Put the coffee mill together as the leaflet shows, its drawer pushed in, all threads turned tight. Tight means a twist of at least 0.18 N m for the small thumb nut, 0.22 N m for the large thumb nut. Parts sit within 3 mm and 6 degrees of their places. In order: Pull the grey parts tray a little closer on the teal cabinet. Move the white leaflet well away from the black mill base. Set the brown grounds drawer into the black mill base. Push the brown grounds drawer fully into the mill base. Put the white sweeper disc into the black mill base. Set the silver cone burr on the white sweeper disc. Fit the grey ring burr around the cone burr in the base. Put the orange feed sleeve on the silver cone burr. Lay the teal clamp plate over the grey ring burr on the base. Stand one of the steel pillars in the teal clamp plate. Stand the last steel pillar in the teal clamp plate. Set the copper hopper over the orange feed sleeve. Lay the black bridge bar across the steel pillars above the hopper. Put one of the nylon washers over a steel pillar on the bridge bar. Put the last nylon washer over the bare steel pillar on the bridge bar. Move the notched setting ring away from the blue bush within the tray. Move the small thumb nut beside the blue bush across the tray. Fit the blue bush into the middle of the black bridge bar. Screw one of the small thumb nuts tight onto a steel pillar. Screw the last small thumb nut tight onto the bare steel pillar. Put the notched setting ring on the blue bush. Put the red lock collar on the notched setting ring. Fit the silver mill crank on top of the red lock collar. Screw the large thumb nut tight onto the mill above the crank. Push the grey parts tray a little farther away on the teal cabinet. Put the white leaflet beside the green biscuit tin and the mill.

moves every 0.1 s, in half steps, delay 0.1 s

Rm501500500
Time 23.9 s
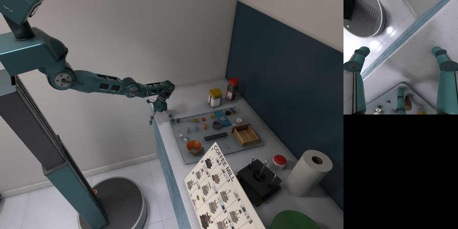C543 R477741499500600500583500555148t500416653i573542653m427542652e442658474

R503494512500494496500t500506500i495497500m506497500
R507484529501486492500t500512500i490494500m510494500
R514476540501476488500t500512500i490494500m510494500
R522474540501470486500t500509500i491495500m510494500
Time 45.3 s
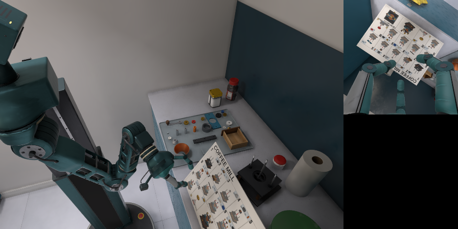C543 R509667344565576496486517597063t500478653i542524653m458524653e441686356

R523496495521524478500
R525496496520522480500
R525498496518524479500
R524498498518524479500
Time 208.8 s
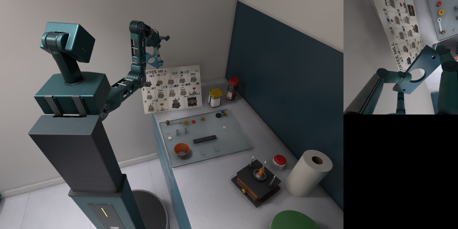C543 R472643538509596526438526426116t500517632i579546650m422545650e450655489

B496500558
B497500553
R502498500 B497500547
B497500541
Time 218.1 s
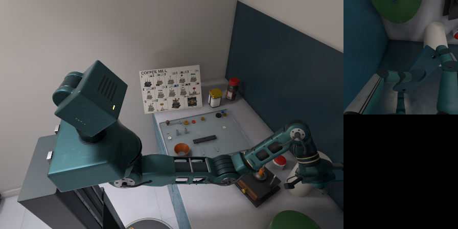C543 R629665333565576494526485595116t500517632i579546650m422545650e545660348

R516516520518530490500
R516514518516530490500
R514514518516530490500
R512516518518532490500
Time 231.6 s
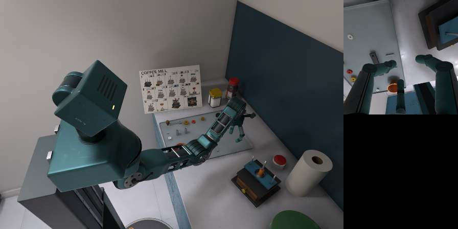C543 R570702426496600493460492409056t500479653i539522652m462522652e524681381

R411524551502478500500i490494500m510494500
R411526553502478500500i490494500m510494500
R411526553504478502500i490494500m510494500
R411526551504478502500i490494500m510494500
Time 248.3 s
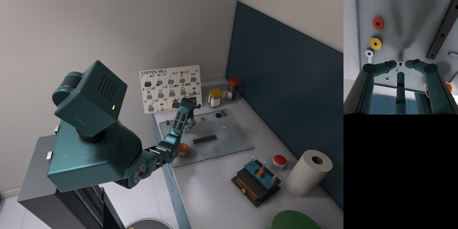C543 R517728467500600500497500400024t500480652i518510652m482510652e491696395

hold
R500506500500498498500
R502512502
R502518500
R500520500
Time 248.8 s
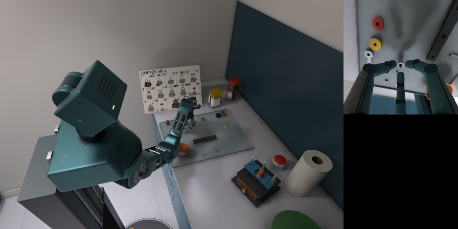C543 R518730467501600500498500400024t500480652i518510652m482510652e490697395

R500522500
R500518500
R500510500
hold
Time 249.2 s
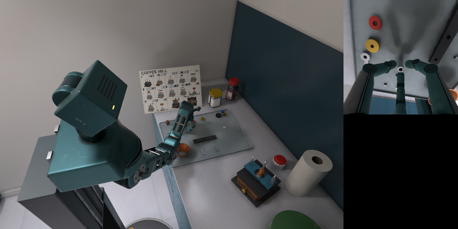C543 R518734467500600500498500400024t500480652i518510652m482510652e490698394

hold
Rt500503500i499499500m501499500
Rt500505500i497498500m503498500
Rt500505500
Rt500505500i497498500m503498500
Rt500505500i496498500m503498500
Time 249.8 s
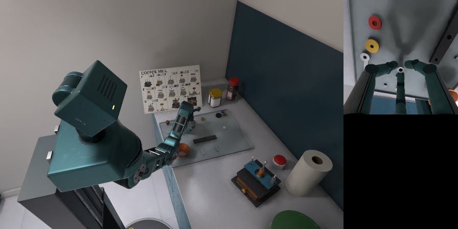C543 R518734467501600500498500400018t500484652i516509652m484509652e490698393

Rt500505500m503498500
Rt500501500i496498500m504498500
Rt500501500i499500500m501500500
Rt500505497i495497497m506497497
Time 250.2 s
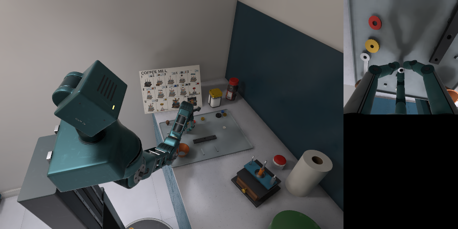C543 R518734467501600500498500400012t500488653i513508653m486508653e490698393

Rt500510495i490494494m511494494
Rt500512494i487492492m514492492
Ri488493493
Rt500510495
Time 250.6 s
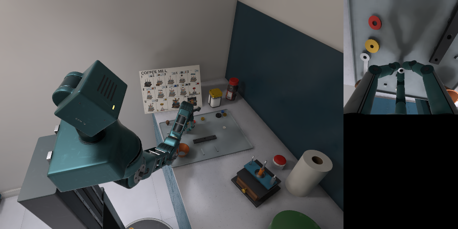C543 R518734467500600500498500400010t500489652i512507652m486508652e490698393

Rm514492492
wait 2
R500498500
R500484500
R502466496
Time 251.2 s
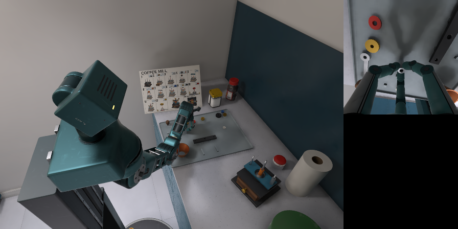C543 R518734467500600500498500400009t500490652i511507651m486508652e490698393

R516448484
R532438470
R549440453500502502500
R563448439
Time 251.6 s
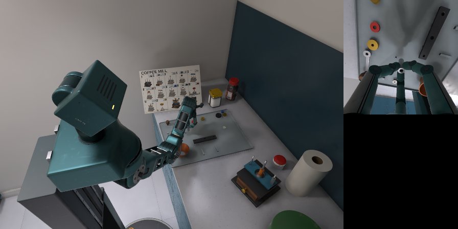C543 R522722463501600501498501400009t500490652i511507651m486508652e493696394

R569454433500504500500
R571456433
R571458433498502500500
R569462433498502500500
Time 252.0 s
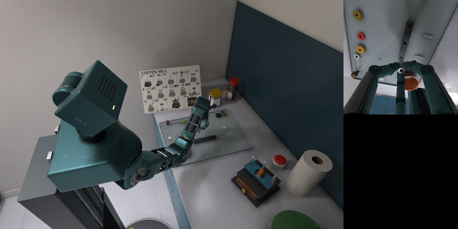C543 R537712448500600501495501400009t500490652i511507651m486508652e502695389

R569462433500502500500
R571462431500504500500
R571462431
R571462431500502500500
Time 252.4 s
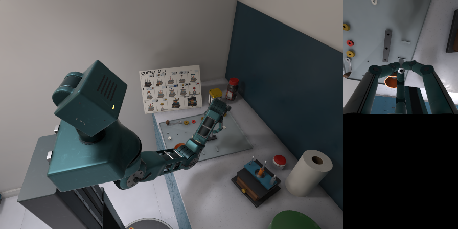C543 R553704433501600501493501400009t500490652i511507651m486508652e513691384

R571464431500502502500i489495494m514491491
R571464431
R571462431500504500500
R569462431
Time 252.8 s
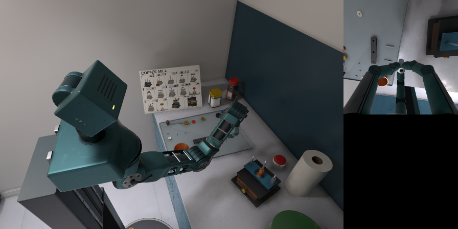C543 R568696418500600502492501400009t500490652i511507651m487508652e524685376

R569462429
R569464429498502500500
R567464429
R563464429498502498500
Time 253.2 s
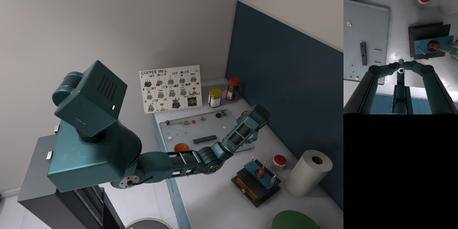C543 R584688403500600501490501401009t500490652i511507651m487508652e535675368

R549472439i489495494m513491492
R533482454i489495494m513491492
R518490474498500500500i489495494m513491492
R506496492i489495494m513491492
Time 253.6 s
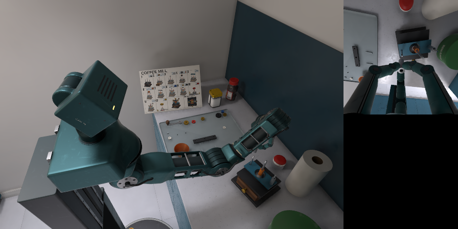C543 R593683391500600500489500401009t500490652i511507651m487508652e541667360

Ri489495494m513491492
R500500500500500498500i489495494m513491492
Ri489495494m513491492
Ri488495494m513491492
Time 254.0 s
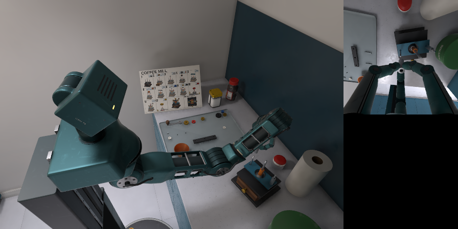C543 R594682390501600500489500401009t500490652i511507651m487508652e542666359

Ri488495494m513491492
Ri489495494m513491492
R500502502t499509495i489495494m513491492
R500514504t499509495i488495494m513491492
R500526506t499509495i488495494m513491492
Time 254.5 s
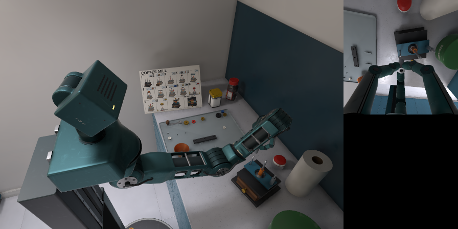C543 R594683390501600500489500401009t500489652i511507651m487508652e541666359

R500528504t499509495i488495494m514491492
R500526502t499509495i489495494m514491492
R500520500t499509495i489495494m513491492
R500518500i488495494m513491492
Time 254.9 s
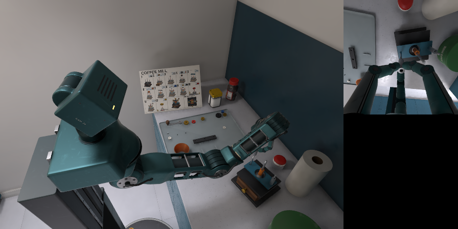C543 R594688391501600500489500401009t500489652i511507651m487508652e540669359

R500520500t499509496i488495494m514491492
R500524500t499509496i488495494m514491492
R500538500t499509496i488495494m513491492
R500554500t499510495i489496494m513491492
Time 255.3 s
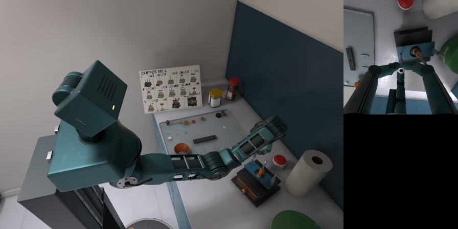C543 R594693391501600500489500401009t500489652i511507651m487508652e539672359

R500560500t499510495i489496494m513491492
R500558500t499510495i488496494m514491492
R500542500t499509495i488496494m514491491
R498524500t499509495i489496494m513491492
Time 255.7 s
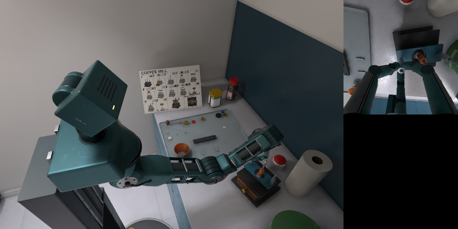C543 R594705391500600500489500401009t500489652i511507651m487508652e536679358

R498512500t499509495i489496494m513491492
Rt499509495i489496494m513491492
R500500500t499509496i489496495m513491492
Rt499509496i489496495m513491492
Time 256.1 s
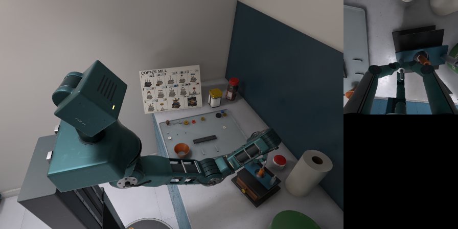C543 R594709391501600500489500401009t500489652i511507651m487508652e535681358

Rt499507497i491497496m510493494
Rt500502499i497499499m504497499
Rt500499500i501500500m499500500
Rm499501500
Rt500498499i501501499m498501499
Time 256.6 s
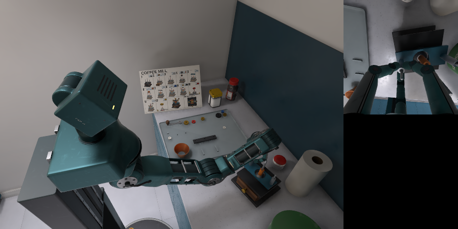C543 R594709391501600500489500401011t500488652i512507652m486508652e535681358

Rt500498499i502501499
Rt500493500i505503500m496502500
hold
Rt500495501i503502501m498501501
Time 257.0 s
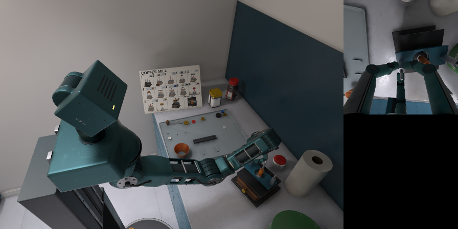C543 R594709391501600500489500401017t500485652i515508651m484509652e535681358

hold
Rt500499500
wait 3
R500496500
R500472500
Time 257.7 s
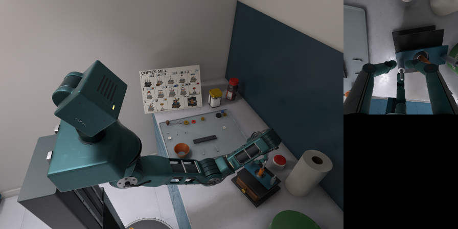C543 R594709391501600500489500401024t500480652i518510652m482511653e535681358

R500446500
R500440500
R500450500
R500470500
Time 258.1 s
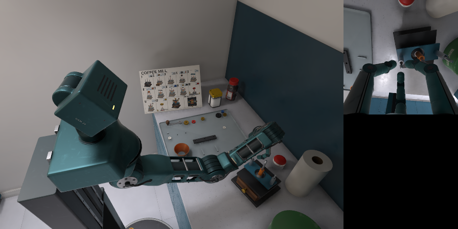C543 R594698391501600500489500401024t500480652i518510652m482511653e537677359

hold
hold
hold
hold
R480488520t500496500i503502500m498501500
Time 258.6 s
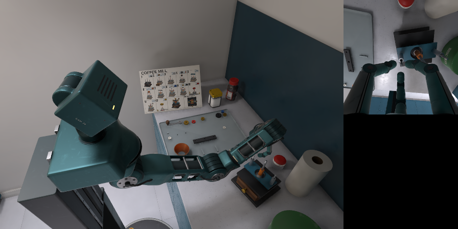C543 R594696391501600500489500401024t500480652i518510652m482511653e538674359

R459478541502500498500t500491500i508504500m493504500
R439482557502500496500t500486500i512507500m488507500
R427494561504500496500t500483500i515509500m485509500
R419512557504502498500t500482500i516509500m484509500
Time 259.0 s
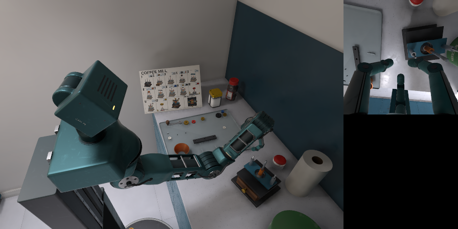C543 R584693401503600501489502401044t500469652i526515652m474515653e535678364

R417526549504502500500t500482500i516509500m484509500
R417534541504500500500t500483500i516509500m484509500
R417538537t500489500
R415540535502502502500
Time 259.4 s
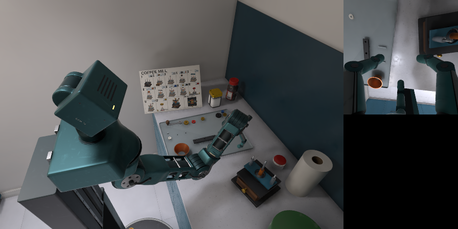C543 R566698411504600504488505401087t500447653i545526652m455526653e524689370

R412540531
R410540527500500504500
R410538525
R410536523498500502500
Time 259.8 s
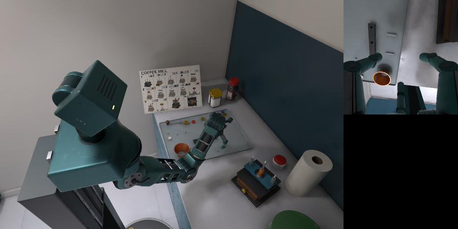C543 R546707418503600505488505401095t500444652i549528652m451528653e511701372

R410536523496498504500
R410538521496498504500
R410540521496500502500
R410544519496500502500
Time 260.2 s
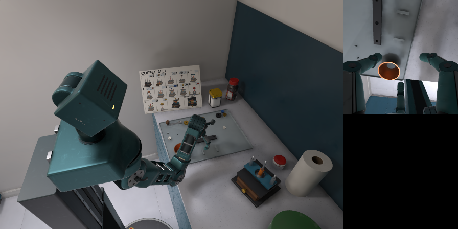C543 R527715422502600502488503401096t500444652i549528652m451528653e498709373

R416546517496498504500
R438544513
R462538509
R482524504
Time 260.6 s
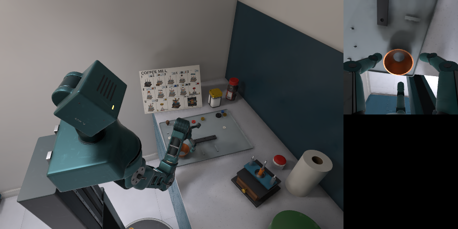C543 R511725426500600500489500401096t500444652i549528652m451528653e485715371

R494510502
hold
hold
hold
R504504502
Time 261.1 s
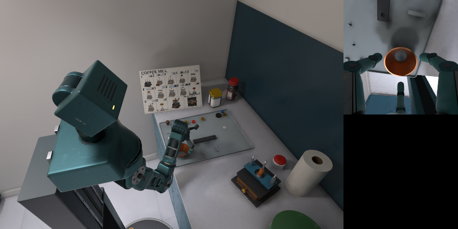C543 R509727426500600500489500401096t500444652i549528652m451528653e483716369

R506510504498500500500
R504522504
R500532502
R498538500
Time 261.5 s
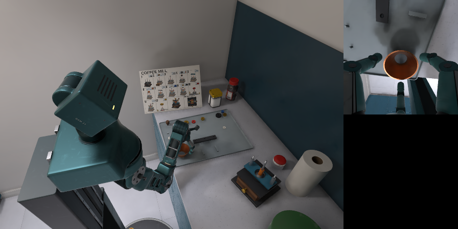C543 R510731427500600499489499401096t500444652i549528652m451528653e482716369

R500538500
R500536500
R500530498
R500518498
